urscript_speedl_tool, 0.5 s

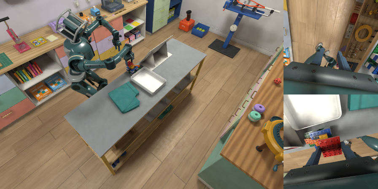R -126 1157 1304, -1 100 2, -70 1 -72, 63. L -281 1188 1585, 1 100 0, 73 -1 -69, 42. Base. Camera 2114, 1 80 60, 100 -1 0

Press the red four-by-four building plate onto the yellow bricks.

speedl(in_tool([-0.018, -0.055, 0.021, -0.02, 0.00, -0.04]), a=5) # right
rq_move(129) # right
speedl(in_tool([0.011, -0.057, 0.034, 0.00, 0.00, 0.00]), a=5) # left
rq_move(155) # left
set_base([0.000, 0.000, 0.000])
